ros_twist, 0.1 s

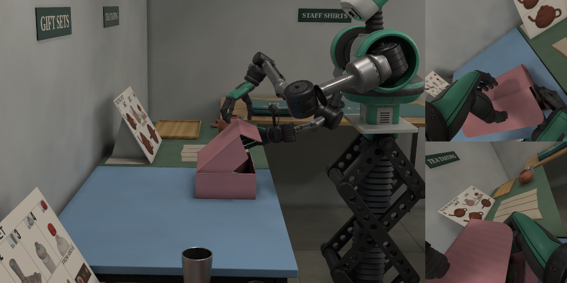R 480 -129 141, 94 5 -34, 5 -100 0, 0, tips 16 38 124, 20 51 126, 4 52 124, -13 51 122, -28 49 109. L 473 -42 243, -10 1 -100, -98 -19 9, 67, tips 15 -5 124, 21 -88 126, 4 -88 125, -12 -88 121, -27 -90 109. Base. Camera 543 1999 644, 1 -97 -23, -100 -1 2

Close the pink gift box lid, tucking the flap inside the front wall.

right_twist: {linear: {x: 0.000, y: 0.000, z: 0.000}, angular: {x: 0.00, y: 0.00, z: 0.00}}
right_gripper: {position: 0.000}
right_thumb: {thumb_x: 0.000, thumb_y: 0.000, thumb_z: 0.000}
right_index: {index_x: 0.000, index_y: 0.000, index_z: 0.000}
right_middle: {middle_x: 0.000, middle_y: 0.000, middle_z: 0.000}
right_ring: {ring_x: 0.000, ring_y: 0.000, ring_z: 0.000}
right_little: {little_x: 0.000, little_y: 0.000, little_z: 0.000}
left_twist: {linear: {x: 0.005, y: -0.006, z: -0.036}, angular: {x: 0.00, y: 0.00, z: 0.00}}
left_gripper: {position: 0.067}
left_thumb: {thumb_x: 0.000, thumb_y: 0.000, thumb_z: 0.000}
left_index: {index_x: 0.000, index_y: 0.000, index_z: 0.000}
left_middle: {middle_x: 0.000, middle_y: 0.000, middle_z: 0.000}
left_ring: {ring_x: 0.000, ring_y: 0.000, ring_z: 0.000}
left_little: {little_x: 0.000, little_y: 0.000, little_z: 0.000}
cmd_vel: {linear: {x: 0.000, y: 0.000}, angular: {z: 0.00}}
